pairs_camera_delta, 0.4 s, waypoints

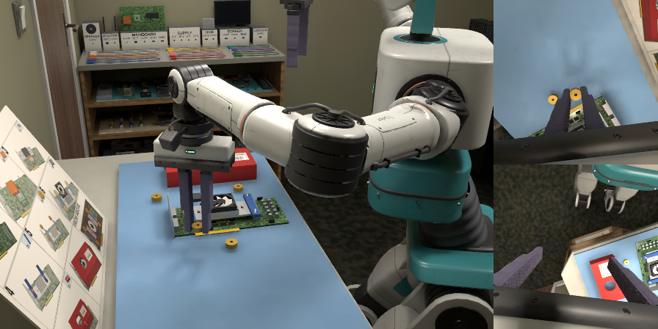R 123 -265 1228, 0 91 41, -26 40 -88, 128. L -88 107 906, 0 91 41, -98 -8 17, 20. Base. Camera 1393, 0 -91 -41

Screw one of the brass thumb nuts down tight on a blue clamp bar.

R: position x=+0 y=+0 z=+0 | L: position x=-18 y=-31 z=+56 rotation rx=-0.1 ry=-11.0 rz=-5.0 grip=-8 | base forward=+0 left=+0 turn_left=+0.0
